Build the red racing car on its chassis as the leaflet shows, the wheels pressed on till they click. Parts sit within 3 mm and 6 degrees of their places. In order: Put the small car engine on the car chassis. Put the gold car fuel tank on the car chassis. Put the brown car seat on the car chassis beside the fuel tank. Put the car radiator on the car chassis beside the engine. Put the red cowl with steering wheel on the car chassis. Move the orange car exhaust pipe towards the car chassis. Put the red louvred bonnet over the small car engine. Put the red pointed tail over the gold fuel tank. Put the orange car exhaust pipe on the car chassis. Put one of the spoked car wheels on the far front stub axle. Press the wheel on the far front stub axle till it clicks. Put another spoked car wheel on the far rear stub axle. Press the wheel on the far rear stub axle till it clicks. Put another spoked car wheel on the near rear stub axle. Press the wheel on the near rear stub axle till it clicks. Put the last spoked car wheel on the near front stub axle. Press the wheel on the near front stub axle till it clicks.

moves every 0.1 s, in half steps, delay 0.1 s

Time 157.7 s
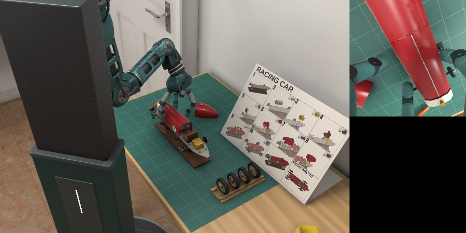C538 R497723542491599489409497540086t500449654i554531653m466520656e448672503

Rm491505498
Ri501500500
hold
hold
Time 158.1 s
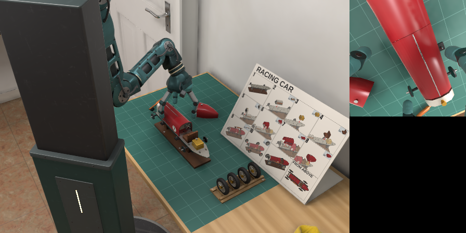C538 R498723542491599489409497540121t500432653i560534653m440534652e448672503

hold
R499500502
hold
hold
